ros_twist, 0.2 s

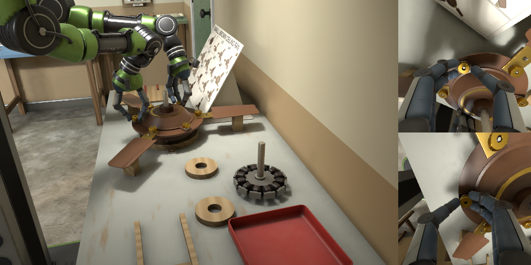R 328 34 87, 5 -1 -100, 100 -7 5, 15, tips 0 -16 146, 12 16 147, -12 17 147. L 487 108 91, -4 6 -100, 41 -91 -7, 22, tips 0 20 145, 12 -19 147, -12 -19 146. Base. Camera 312 -995 526, 19 87 -45, 97 -23 -4

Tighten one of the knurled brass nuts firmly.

right_twist: {linear: {x: 0.000, y: 0.000, z: -0.003}, angular: {x: 0.00, y: 0.00, z: -0.40}}
right_gripper: {position: 0.000}
right_thumb: {thumb_x: 0.000, thumb_y: 0.021, thumb_z: -0.013}
right_index: {index_x: 0.000, index_y: -0.018, index_z: -0.007}
right_middle: {middle_x: 0.000, middle_y: -0.017, middle_z: -0.007}
left_twist: {linear: {x: 0.002, y: -0.001, z: -0.009}, angular: {x: 0.01, y: 0.00, z: 0.17}}
left_gripper: {position: 0.013}
left_thumb: {thumb_x: 0.000, thumb_y: -0.009, thumb_z: -0.001}
left_index: {index_x: 0.000, index_y: 0.000, index_z: 0.000}
left_middle: {middle_x: 0.000, middle_y: 0.000, middle_z: 0.000}
cmd_vel: {linear: {x: 0.000, y: 0.000}, angular: {z: 0.00}}
